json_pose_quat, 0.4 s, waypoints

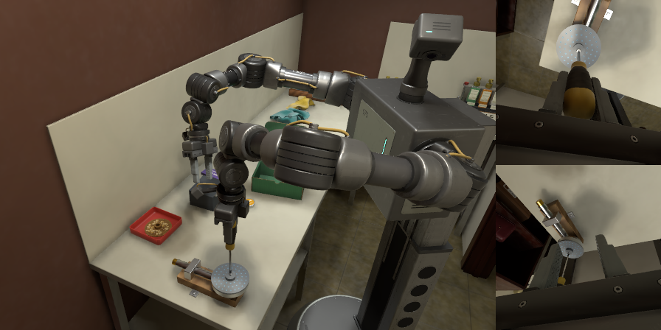R 607 -123 266, -5 39 -92, -71 -66 -24, 46. L 537 130 251, 0 0 -100, -41 -91 0, 29. Base. Camera 591 825 908, -11 -84 -53, -99 12 3
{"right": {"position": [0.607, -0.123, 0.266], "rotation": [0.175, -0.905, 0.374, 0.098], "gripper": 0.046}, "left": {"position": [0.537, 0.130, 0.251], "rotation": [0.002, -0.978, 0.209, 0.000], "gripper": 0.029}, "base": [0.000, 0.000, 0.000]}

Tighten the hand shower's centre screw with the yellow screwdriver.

{"right": {"position": [0.608, -0.122, 0.265]}, "left": {"position": [0.538, 0.131, 0.248], "rotation": [0.000, -0.803, 0.596, -0.001], "gripper": 0.000}, "base": [0.000, 0.000, -0.001]}
